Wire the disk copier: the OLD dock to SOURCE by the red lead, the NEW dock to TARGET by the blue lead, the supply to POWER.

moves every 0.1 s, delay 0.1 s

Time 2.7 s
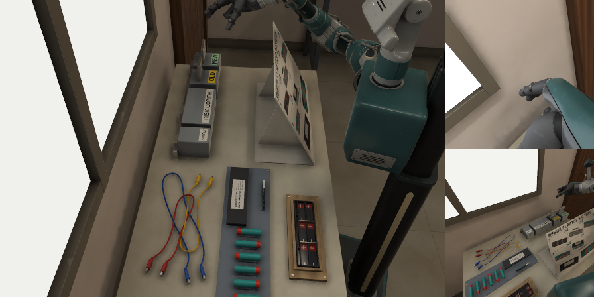C545 R496663556430553452447506585096t515488623i523606624m506606625r490540566l479539560e592695589

R501475498e502477501
R501470499e498474501
R501475499e499479500
R500477498e501480500
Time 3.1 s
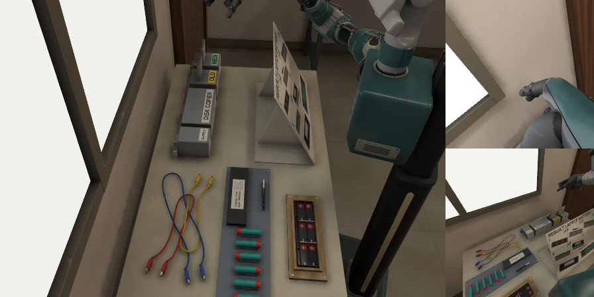C545 R496652556430553453447506585096t515488623i523606624m506606625r490540566l479539560e591685589

R500479498e503479500
R501475498e502476501
R501477499e502479501
R501480499e502481500
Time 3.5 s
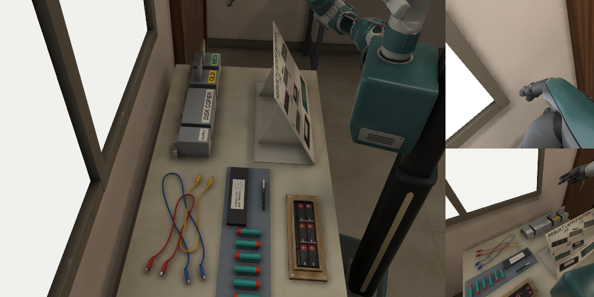C545 R496643556430553452447506585096t515488623i523606624m506606625r490540566l479539560e591676589

R501480498e502481500
R501478498e502480500
R500477498e502478500
R500477498e502478500
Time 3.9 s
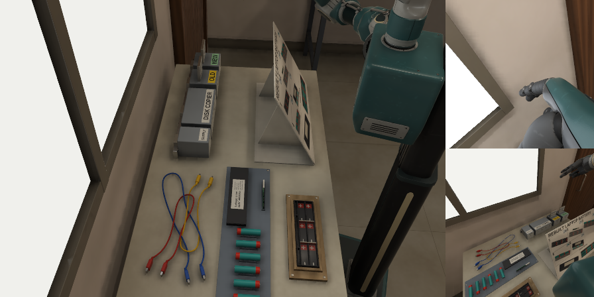C545 R496634556430553452447506585096t515488623i523606624m506606625r490540566l479539560e591667589

R501478498e503478500
R501482498e506480501
R501488499e506486501
hold
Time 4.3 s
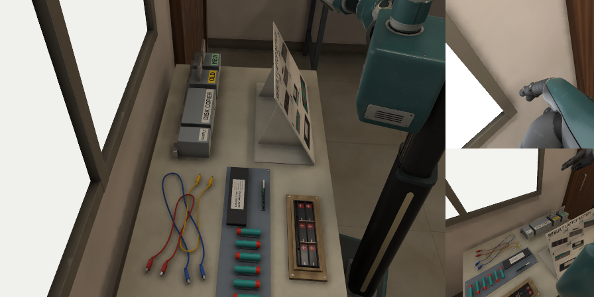C545 R496627556430553452447506585096t515488623i523606624m506606625r490540566l479539560e592660589

hold
R500499498
hold
hold
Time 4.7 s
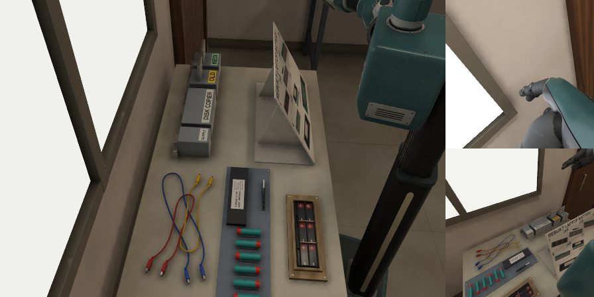C545 R496627556430553452447506585096t515488623i523606624m506606625r490540566l479539560e592659589

B500500501
B500501506
B500502515
B499503527
B499505538
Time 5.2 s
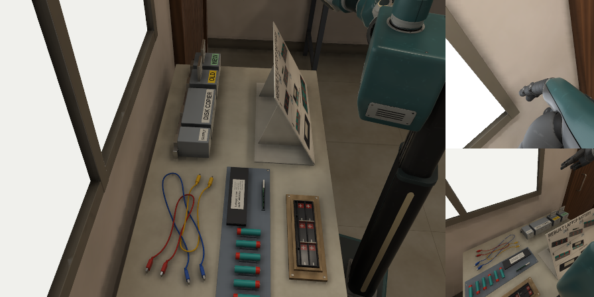C545 R494627552431553451445506583096t515488623i523606624m506606625r490540566l479539560e587659587

B498506548
B498508556
B498508564
B498509570
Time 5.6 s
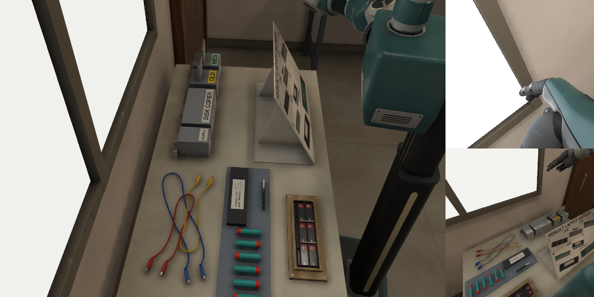C545 R484627535438553443435506576096t515488623i523606624m506606625r490540566l479539560e574659582

B498510576
B497511580
B497511584
B497511585
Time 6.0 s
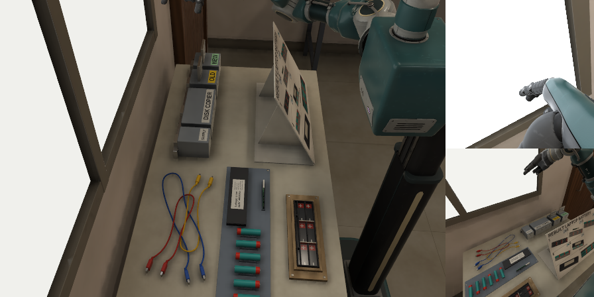C545 R470627497453553429419506558096t515488623i523606624m506606625r490540566l479539560e543659562

B497511585
B497510583
B497510580
B497510575
